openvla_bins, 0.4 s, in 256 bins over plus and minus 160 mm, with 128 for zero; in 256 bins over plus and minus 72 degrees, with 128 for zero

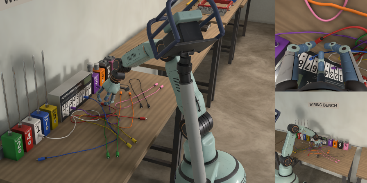R -183 50 2058, -42 73 54, -33 43 -84, 25, tips 0 -26 146, 14 10 145, -16 10 146. Base. Camera 1005, 3 -89 -45

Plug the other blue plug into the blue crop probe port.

127 126 125 128 128 128 52 128 129 128 129 128 128 128 128 128 128 128 128
